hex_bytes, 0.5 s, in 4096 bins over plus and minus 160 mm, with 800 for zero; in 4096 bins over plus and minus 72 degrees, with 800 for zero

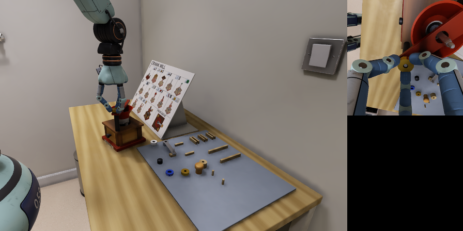R -197 260 678, -1 100 -3, 96 2 28, 19, tips 0 -17 146, 17 6 146, -15 9 146. Base. Camera 428, 1 39 92, 100 -3 0

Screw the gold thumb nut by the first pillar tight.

8107FF7FF8038038A0F9D80081E7F17E58017EB8227D57DA800800800
